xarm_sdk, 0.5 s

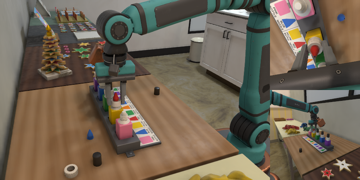R 695 187 105, 0 1 -100, 99 16 0, 32. Base. Camera 717 821 454, -11 -89 -44, -99 12 2
arm.set_servo_cartesian([695.0, 187.4, 104.8, 179.9, -0.3, 99.0])
arm.set_gripper_position(246)
base.move(0.0, 0.0, 0.0)

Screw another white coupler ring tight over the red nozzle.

arm.set_servo_cartesian([695.1, 187.9, 104.4, 179.9, -0.2, 61.3])
arm.set_gripper_position(171)
